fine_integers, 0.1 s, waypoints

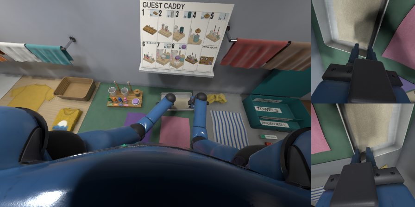R 540 -277 71, 24 2 -97, 97 8 24, 20. L 522 -65 71, 24 2 -97, -97 -7 -24, 26. Base. Camera 95 4 900, 47 3 -88, 7 -100 0
54017,-27665,7104,20113,21827,2626,1973,52157,-6533,7085,-21622,20058,-2430,2613,0,0,0

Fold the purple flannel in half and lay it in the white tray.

52485,-27272,9104,19968,21684,2871,3373,50625,-6140,9085,-21544,19988,-2523,3413,-36,-30,1
